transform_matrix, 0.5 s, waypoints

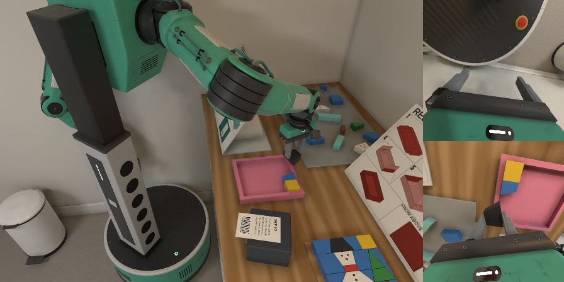R 170 -624 942, 0 0 -100, -84 54 0, 39. L 85 242 468, -1 0 -100, -64 76 0, 110. Base. Camera -564 -813 1593, 63 45 -63, 55 -83 -5
right matrix: -0.540 -0.842 -0.002 0.170 -0.842 0.540 0.000 -0.624 0.001 0.002 -1.000 0.942; gripper: 0.039
left matrix: -0.765 -0.644 -0.008 0.085 -0.644 0.765 -0.003 0.242 0.008 0.003 -1.000 0.468; gripper: 0.110
base: 0.000 0.000 0.000

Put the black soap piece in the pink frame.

right matrix: -0.775 -0.632 -0.007 0.129 -0.633 0.775 0.002 -0.615 0.004 0.006 -1.000 0.932; gripper: 0.032
left matrix: -0.765 -0.644 -0.009 0.085 -0.644 0.765 -0.003 0.241 0.009 0.004 -1.000 0.468
base: 0.000 0.000 0.001
